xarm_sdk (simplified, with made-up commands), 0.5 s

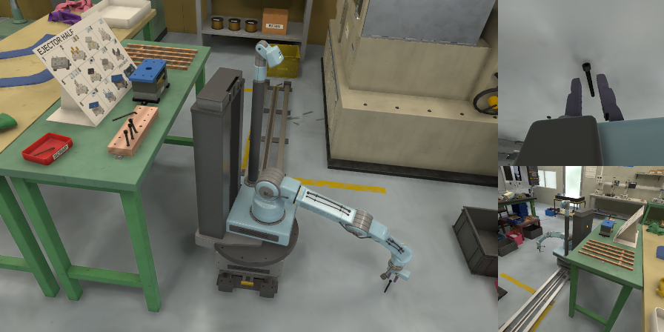R 697 53 42, 1 0 -100, 92 -39 0, 22. Base. Camera 236 -1186 1597, -18 76 -63, 96 26 4
arm.set_servo_cartesian([697.4, 53.2, 42.2, 179.7, -0.1, 67.3])
arm.set_gripper_position(258)
base.move(0.0, 0.0, 0.0)

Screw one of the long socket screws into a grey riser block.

arm.set_servo_cartesian([701.1, 60.0, 30.9, 179.7, -0.1, 67.3])
